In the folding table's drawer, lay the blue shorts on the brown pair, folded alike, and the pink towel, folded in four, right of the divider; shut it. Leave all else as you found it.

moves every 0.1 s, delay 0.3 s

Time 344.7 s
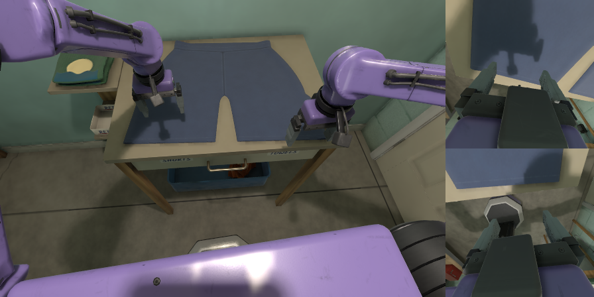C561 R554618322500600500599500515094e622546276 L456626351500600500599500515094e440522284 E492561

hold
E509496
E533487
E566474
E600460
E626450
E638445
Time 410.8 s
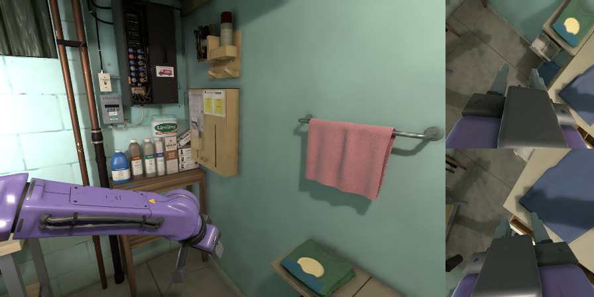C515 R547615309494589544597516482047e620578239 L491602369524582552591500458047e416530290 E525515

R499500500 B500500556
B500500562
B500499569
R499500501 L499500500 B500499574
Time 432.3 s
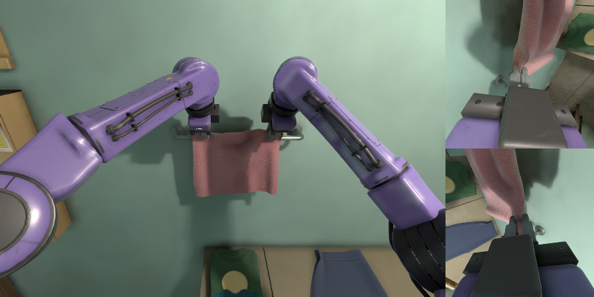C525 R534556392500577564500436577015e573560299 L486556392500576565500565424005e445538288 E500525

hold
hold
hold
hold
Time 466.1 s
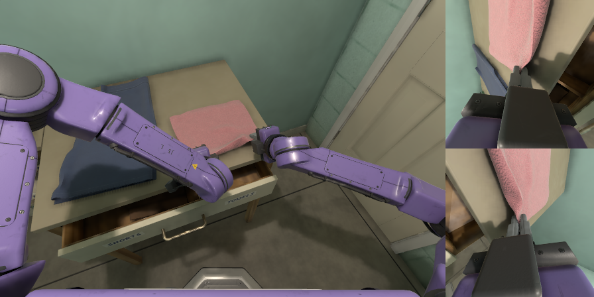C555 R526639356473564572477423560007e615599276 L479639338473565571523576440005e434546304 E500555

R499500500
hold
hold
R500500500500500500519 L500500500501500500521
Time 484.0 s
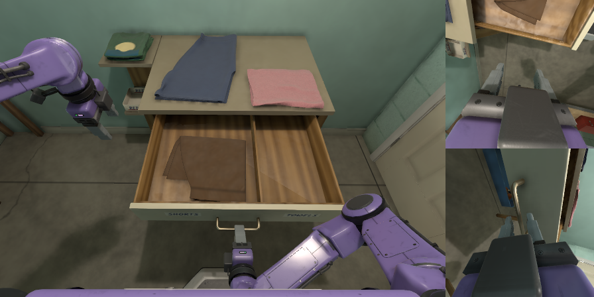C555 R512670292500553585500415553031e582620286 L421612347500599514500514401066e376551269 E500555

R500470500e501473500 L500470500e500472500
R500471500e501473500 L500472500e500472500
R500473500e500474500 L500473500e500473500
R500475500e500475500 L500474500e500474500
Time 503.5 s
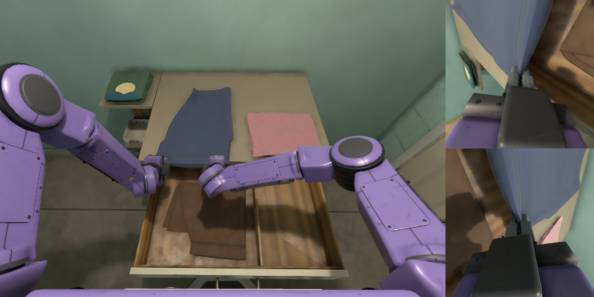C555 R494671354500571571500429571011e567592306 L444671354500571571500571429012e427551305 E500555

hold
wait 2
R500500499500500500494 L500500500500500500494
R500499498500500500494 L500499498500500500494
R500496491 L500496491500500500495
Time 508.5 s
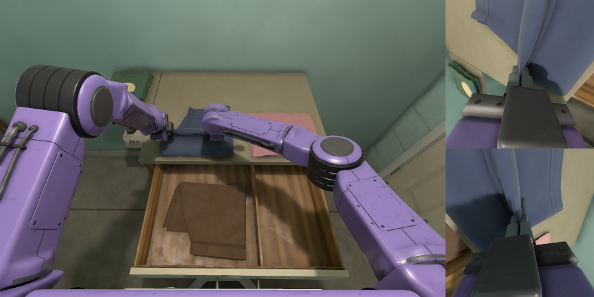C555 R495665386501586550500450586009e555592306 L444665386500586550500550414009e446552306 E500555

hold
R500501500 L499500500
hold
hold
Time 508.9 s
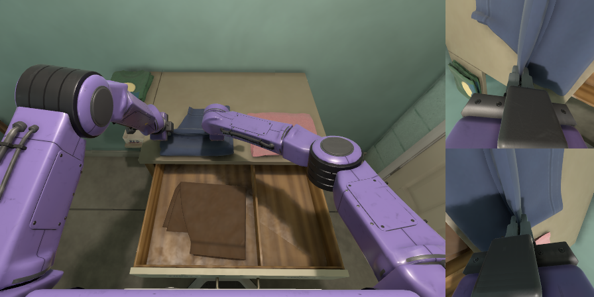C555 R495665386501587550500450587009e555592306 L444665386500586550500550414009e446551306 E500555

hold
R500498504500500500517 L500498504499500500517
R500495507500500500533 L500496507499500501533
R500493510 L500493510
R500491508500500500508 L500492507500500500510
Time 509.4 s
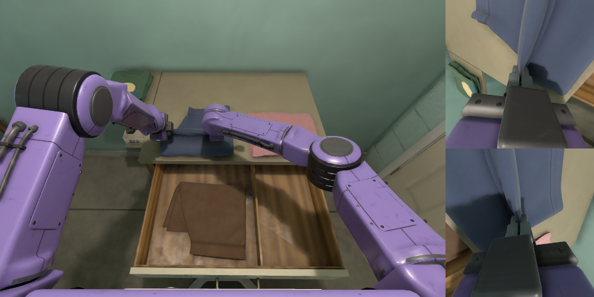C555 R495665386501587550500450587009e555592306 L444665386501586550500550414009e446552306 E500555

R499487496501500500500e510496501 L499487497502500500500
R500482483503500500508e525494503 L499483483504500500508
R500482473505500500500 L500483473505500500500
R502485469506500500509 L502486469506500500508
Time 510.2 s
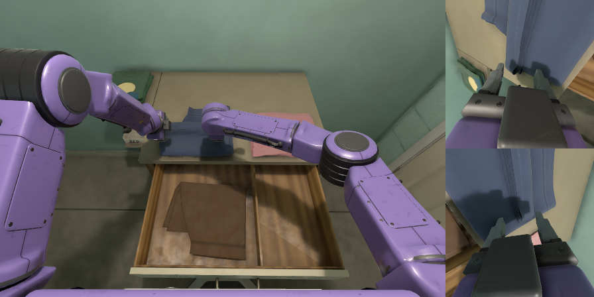C555 R495657380500583555501445583066e564588307 L444657380500583555500555417066e436541303 E500555

R507509466508500500500e518506496 L506508466508500499500
R507509466507500500509e516508495 L506508467508500500508
R506511467507500500500 L505510467508500500500
R506512471506500500500 L504512471507500500503
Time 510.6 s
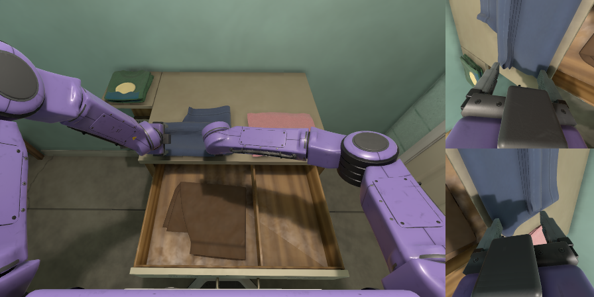C555 R497659368500578562500438578083e572590306 L446659368500579562500562421084e424541301 E500555

R505517478505500499500 L504517478505501500500
R504521487504500499500 L502521487504500500500
R502525499 L502525499
R501527510e492513497 L500527510
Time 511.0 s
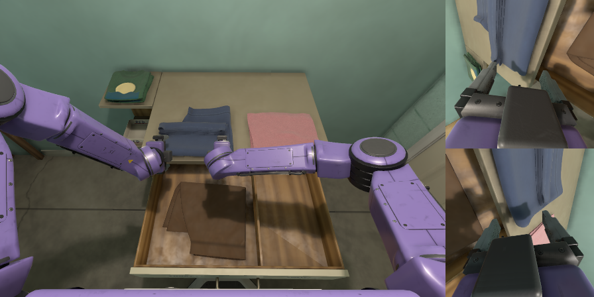C555 R499662357500573568501432573092e576593304 L447662357500573569500569427094e417547301 E500555

R501527519 L500527519
R501526522 L500525523
R501519517 L501519517
R500513509 L500513509
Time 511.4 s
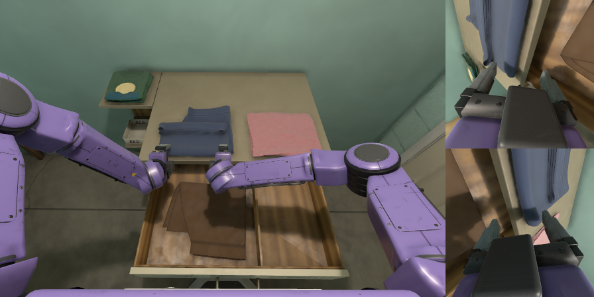C555 R500671357501571571500429571092e574597303 L448671357500571571500571429094e417557304 E500555

R500509502 L500508502
R500506500 L500506500
R500504500
R500503500 L500503500
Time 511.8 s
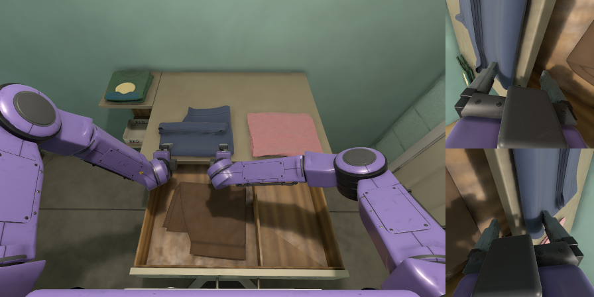C555 R500678363501571570500430571092e570599303 L448677363500571571500571429094e419562306 E500555

R500502500
hold
hold
R500502500
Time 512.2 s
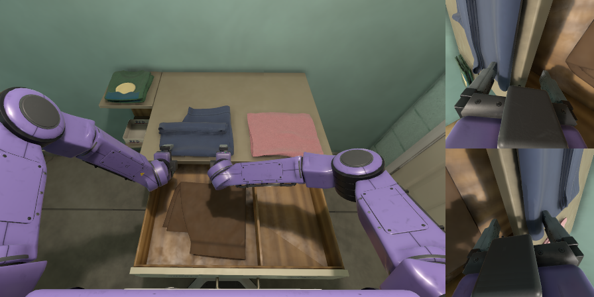C555 R500679363501571571500429571092e570599303 L448679363500571571500571429094e419563306 E500555

R500502500500500500492 L500502500500500500490
R500501499 L500501499
R500501495499500500489 L500499496499500500487
R500499494 L500499494
R500500492498500500487 L499500492498500500487
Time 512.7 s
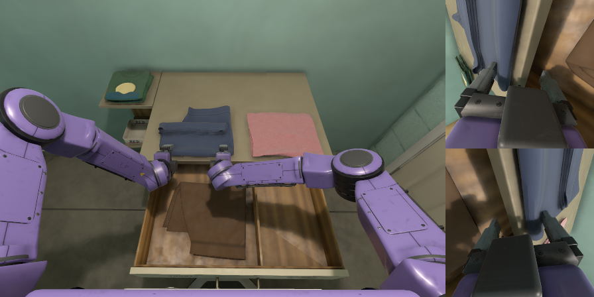C555 R500678363501570572500428570085e570600303 L448678363500570572500572430085e419563306 E500555

R500499493 L499499492
R500500491497500500487 L499500491498500500487
R500498493 L499498492
R500500493 L499500492
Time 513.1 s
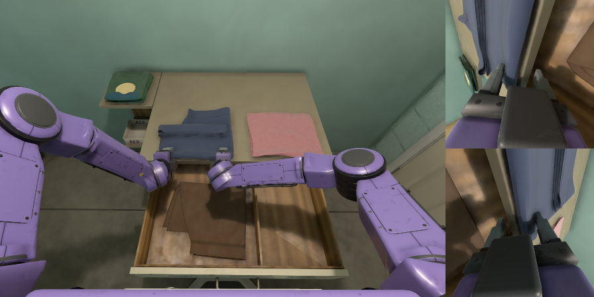C555 R500677361500569572500428569063e571599303 L448676361500569572500572431063e418562306 E500555

R500500495
R500501497
hold
L500501499
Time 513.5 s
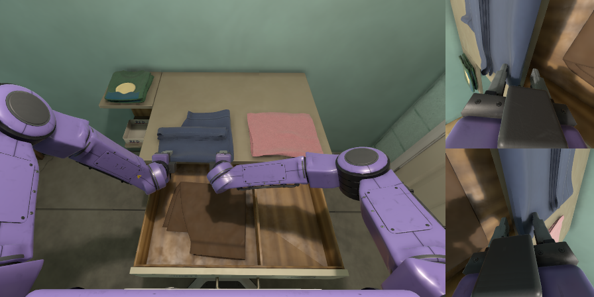C555 R500675359500570571500429570051e572598303 L448675359500570572500572430051e417560305 E500555

hold
R500501499499500500497 L500501500499500500497
R500500501e501503499 L500500501
R500499503499500500497 L500498503499500500497
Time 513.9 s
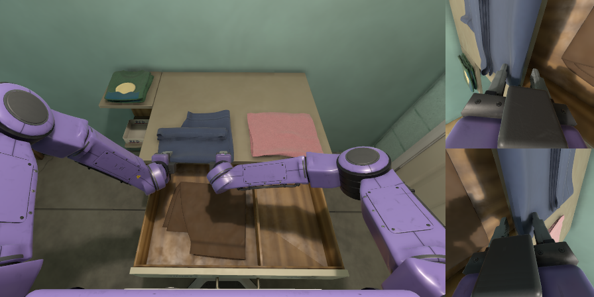C555 R500675359501570571500429570051e572598303 L448675359500570572500572430051e417560305 E500555

R500499503
R500500502499500500497 L500499502499500500497
hold
R500501500500500500497 L500501500499500500497
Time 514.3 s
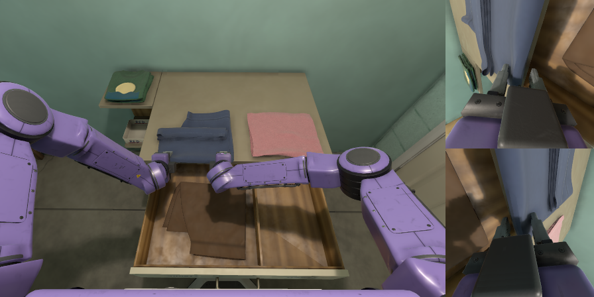C555 R500674360501570571500429570046e572598303 L448674360500570571500571430045e417559305 E500555

hold
R500502500499500500497 L500502500499500500497
hold
R500502500499500500497 L500502500500500500497
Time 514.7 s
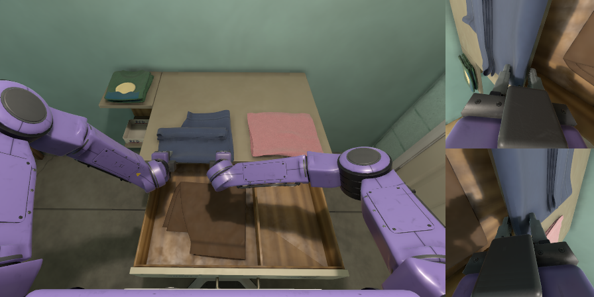C555 R500674360501570571500429570041e573598303 L448674360500570571500571430040e417559305 E500555

hold
L500502500499500500497
R500502501499500500497
L500502500499500500497
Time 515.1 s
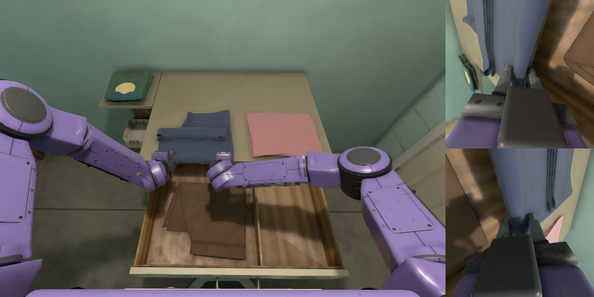C555 R500674360501570571500429570037e572598304 L448674360500570572500572430035e417559305 E500555

hold
L499503501
L499503501499500500497
hold
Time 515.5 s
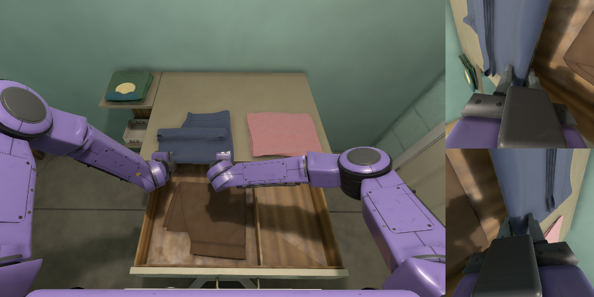C555 R500674360501571571500429571036e572598304 L448673360500570571500571430032e417559305 E500555

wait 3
R500502500 L499502500
R500501499
R500500499500500500497 L500501499
R500499498 L500500498499500500497
R500499497500500500497 L500499497
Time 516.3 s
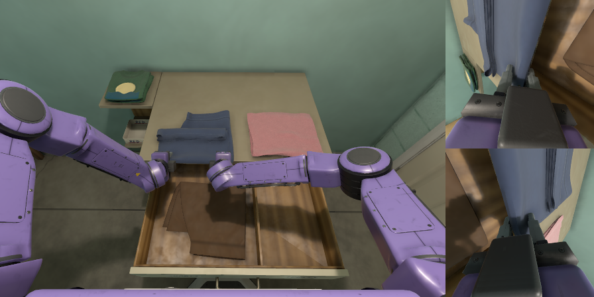C555 R500674360500571571500429571035e573598304 L448673360500570571500571430031e417558305 E500555

R501499497 L500499497499500500497
R501499497499500499497 L499499496
R501498497 L499499497499500500497
R500498497499500500497 L500499497
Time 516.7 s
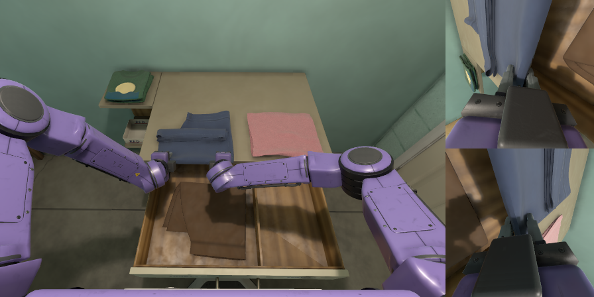C555 R500673359500570571501429570031e573598303 L448673359500570571500571430027e417558304 E500555

R500498497 L500499497500500500497
R500498497500500500497 L500498497
R500498497 L500498496500500500497
R500498497500500500497 L500498497
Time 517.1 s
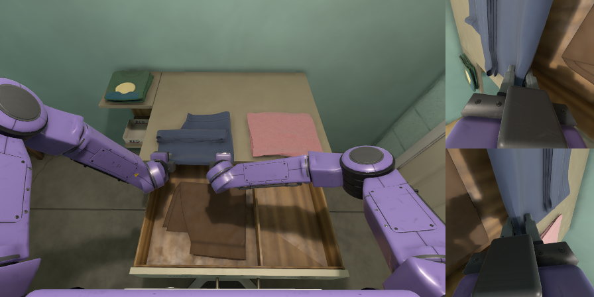C555 R500672358500571571500429571024e574597303 L448672358500570571500571430022e417557304 E500555

R500498498 L500498497499500500497
R500497498500500500497 L500498498
R500497497 L500497497
R500497497500500500497 L500497497
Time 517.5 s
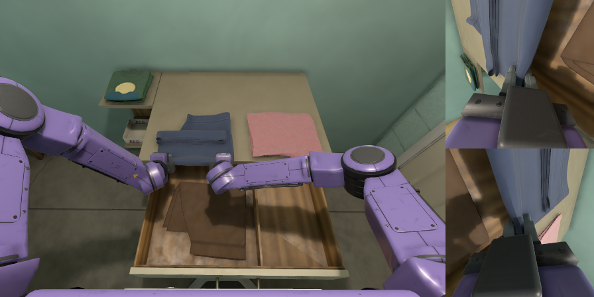C555 R500672357501571571500429571021e574597303 L448671357500570571500571430019e416556304 E500555

R500497497 L500497497
R500498498500500500497 L500498498
hold
R500500499499500500497
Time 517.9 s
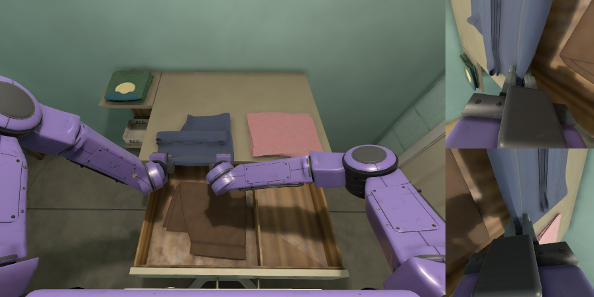C555 R500671356500570571500429570016e575596303 L448670356500571570500570429019e416555303 E500555

hold
hold
hold
hold
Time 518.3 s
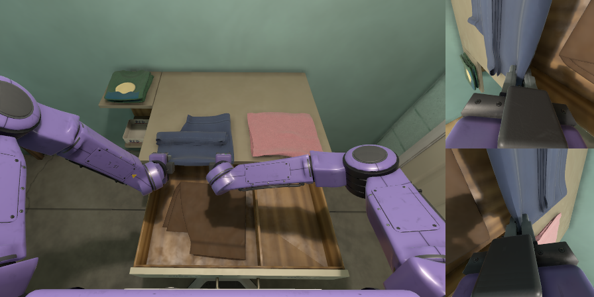C555 R500670356500571571500429571013e575596303 L448670356500571571500571429019e416555303 E500555

L500500499
R500499499 L501499498
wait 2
R500500499 L500500500
hold
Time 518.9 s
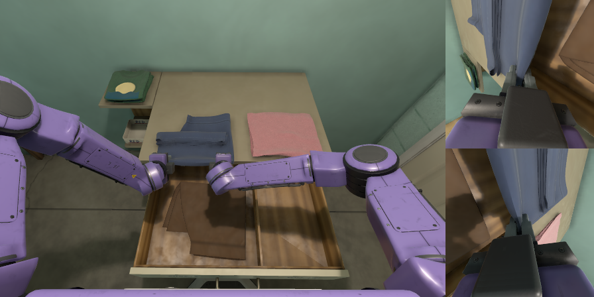C555 R500670355500571570500430571013e575596303 L448670355500571571500571429019e416555303 E500555

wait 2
R500500499500500500494 L500500500500500500491
R500500500500500500494 L500500499500500500491
R500500500500500500495 L500500499500500500493e490506498
R500500500500500500495 L500500499500500500493e476513494
R500500499500500500495 L500500500500500500493e465520490
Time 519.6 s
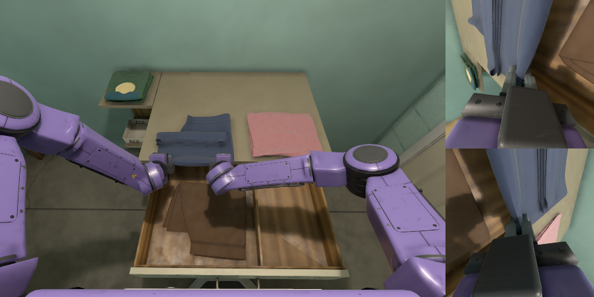C555 R500670355501571571500429571011e575596303 L448670355500571571500571429015e416555303 E500555

L499500500500500500493e462525487
L499499500500500500493e463525485
R500492500497500500500e503497500 L499491500498500500493e474510486
R500479501493500500500e506489502 L500479501494500500500e487486489
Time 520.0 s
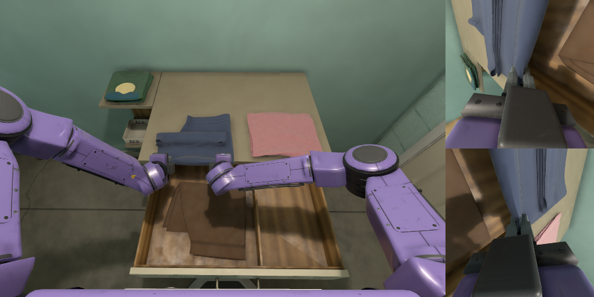C555 R500670355500571571500429571010e575596303 L448670355500571570500570429014e406560301 E500555

R500468504489500500500e508482504 L500469504490500500500e499465492
R501464507487500500500 L501465506487500500500
R501464509486500500500 L500465509486500500500
R500464511486500500500 L501465510486500500500
